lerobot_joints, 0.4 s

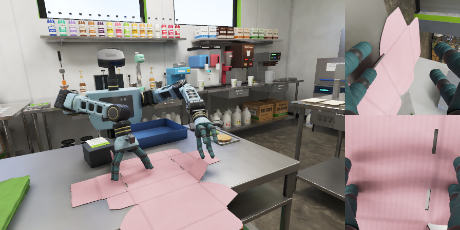R joints 107 8 -117 54 -74 63 -53, 667 -65 21, 37 5 -93, 12 -99 0, 112, tips 19 -66 131, 19 66 131, -19 68 130, -19 -67 131. L joints 109 27 -126 57 -64 19 4, 785 191 97, 81 -29 -50, 47 -17 86, 70, tips 19 43 131, 19 -43 131, -19 -41 131, -19 43 131. Torso joints 569. Base. Camera 1343 -209 390, -88 41 -24, 43 90 -5
{"right_j1.pos": 107.5, "right_j2.pos": 8.3, "right_j3.pos": -117.2, "right_j4.pos": 54.1, "right_j5.pos": -74.1, "right_j6.pos": 63.0, "right_j7.pos": -53.5, "right_grip.pos": 100, "right_thumb_x.pos": 18.8, "right_thumb_y.pos": -66.0, "right_thumb_z.pos": 131.2, "right_index_x.pos": 18.6, "right_index_y.pos": 65.8, "right_index_z.pos": 131.3, "right_middle_x.pos": -18.6, "right_middle_y.pos": 67.6, "right_middle_z.pos": 130.5, "right_ring_x.pos": -18.6, "right_ring_y.pos": -66.6, "right_ring_z.pos": 131.1, "left_j1.pos": 109.4, "left_j2.pos": 26.8, "left_j3.pos": -126.3, "left_j4.pos": 56.7, "left_j5.pos": -64.2, "left_j6.pos": 18.6, "left_j7.pos": 4.3, "left_grip.pos": 62, "left_thumb_x.pos": 18.6, "left_thumb_y.pos": 43.3, "left_thumb_z.pos": 131.1, "left_index_x.pos": 18.6, "left_index_y.pos": -42.7, "left_index_z.pos": 131.5, "left_middle_x.pos": -18.6, "left_middle_y.pos": -41.5, "left_middle_z.pos": 131.5, "left_ring_x.pos": -18.6, "left_ring_y.pos": 43.4, "left_ring_z.pos": 130.8, "t1.pos": 569.1, "forward.pos": 0.0, "left.pos": 0.0, "turn_left.pos": 0.0}

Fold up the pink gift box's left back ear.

{"right_j1.pos": 106.8, "right_j2.pos": 7.9, "right_j3.pos": -117.8, "right_j4.pos": 54.1, "right_j5.pos": -74.6, "right_j6.pos": 62.4, "right_j7.pos": -53.4, "right_grip.pos": 100, "right_thumb_x.pos": 18.7, "right_thumb_y.pos": -65.9, "right_thumb_z.pos": 131.3, "right_index_x.pos": 18.6, "right_index_y.pos": 65.8, "right_index_z.pos": 131.4, "right_middle_x.pos": -18.6, "right_middle_y.pos": 58.6, "right_middle_z.pos": 133.5, "right_ring_x.pos": -18.6, "right_ring_y.pos": -61.7, "right_ring_z.pos": 133.6, "left_j1.pos": 104.7, "left_j2.pos": 30.5, "left_j3.pos": -122.3, "left_j4.pos": 55.8, "left_j5.pos": -62.8, "left_j6.pos": 17.7, "left_j7.pos": -2.5, "left_grip.pos": 62, "left_thumb_x.pos": 18.6, "left_thumb_y.pos": 43.7, "left_thumb_z.pos": 131.1, "left_index_x.pos": 18.6, "left_index_y.pos": -43.1, "left_index_z.pos": 131.5, "left_middle_x.pos": -18.6, "left_middle_y.pos": -42.7, "left_middle_z.pos": 131.7, "left_ring_x.pos": -18.6, "left_ring_y.pos": 43.4, "left_ring_z.pos": 131.2, "t1.pos": 568.3, "forward.pos": -0.1, "left.pos": -0.1, "turn_left.pos": 0.0}
